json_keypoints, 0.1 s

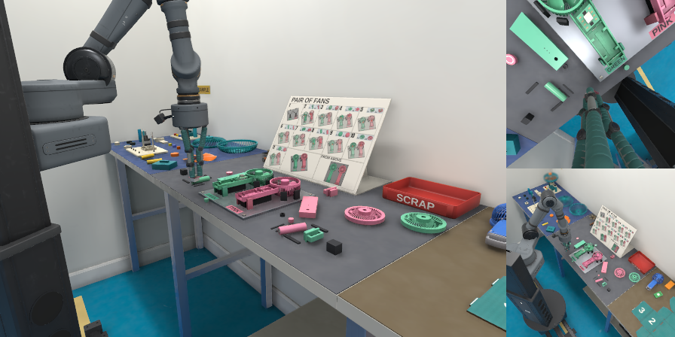R 364 -151 60, 0 0 -100, -49 -87 0, 12. Base. Camera -408 -688 319, 88 40 -26, 40 -91 -3
{"arm": {"points": [364.2, -151.6, 180.4, 372.3, -137.4, 60.4, 356.6, -165.5, 60.4]}, "base": [0.0, 0.0, 0.000]}

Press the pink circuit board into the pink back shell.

{"arm": {"points": [362.3, -188.9, 202.2, 367.4, -180.4, 82.1, 356.7, -197.6, 82.2]}}
